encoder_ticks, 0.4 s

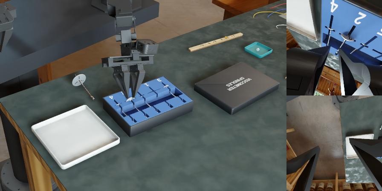R joints 33 12 79 -2 92 35, 406 -251 234, -2 -5 -100, 3 100 -5, 66. L joints 40 55 42 -5 48 35, 601 37 75, 47 -31 -82, 18 95 -26, 19. Camera 1256 -595 744, -56 58 -60, 70 71 3
2427,2181,2947,2028,3095,2448,66,2500,2679,2524,1996,2600,2451,19

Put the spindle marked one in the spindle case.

2427,2181,2947,2028,3095,2448,66,2580,2628,2571,1929,2746,2531,19
